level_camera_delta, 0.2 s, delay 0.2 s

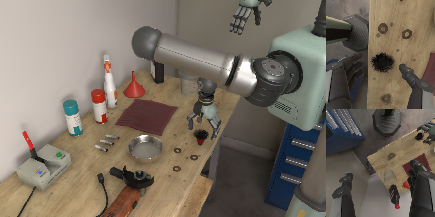R 359 441 1231, 0 100 0, -78 0 -63, 126, tips 0 -75 145, 23 74 147, 0 74 147, -23 74 147. L 165 791 955, 0 100 2, -90 -1 43, 85, tips 0 53 145, 23 -50 147, 0 -50 147, -23 -50 147. Camera 1780, 0 58 81, 100 0 0

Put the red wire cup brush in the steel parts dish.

R500500500 L496512508500500500501t500501500i500500500m500500500r500500500
